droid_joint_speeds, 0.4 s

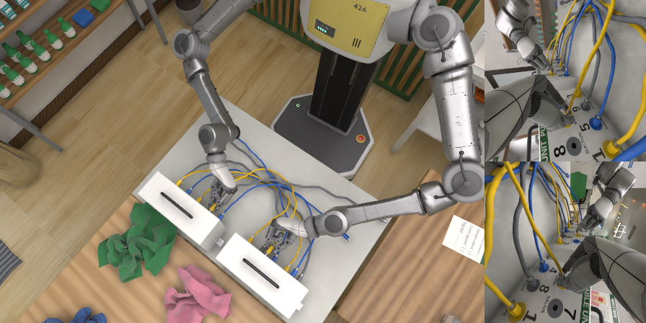R joints 40 40 -64 97 10 -27 -16, 720 -80 108, 82 -4 -57, 5 100 0, 1, tips 16 37 135, 17 61 137, 7 49 68, -12 47 60. L joints 49 52 -79 88 -4 -2 6, 733 149 106, 81 -7 -58, 9 100 1, 1, tips 16 -38 135, 17 -62 136, 7 -49 68, -11 -47 60. Torso joints 794. Base. Camera 852 228 1252, -25 -26 -93, -56 82 -8

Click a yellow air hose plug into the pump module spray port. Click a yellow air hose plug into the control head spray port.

[0.00, 0.00, 0.00, 0.01, 0.00, 0.00, 0.00, 1.00, 0.000, 0.000, 0.000, 0.000, 0.000, 0.000, 0.000, 0.000, 0.000, 0.000, 0.000, 0.000, -0.04, 0.04, 0.02, 0.08, -0.02, -0.04, 0.00, 1.00, -0.003, 0.048, 0.030, -0.012, -0.047, 0.035, 0.000, 0.000, -0.003, -0.003, 0.000, -0.003, 0.000, 0.001, 0.000, -0.001]
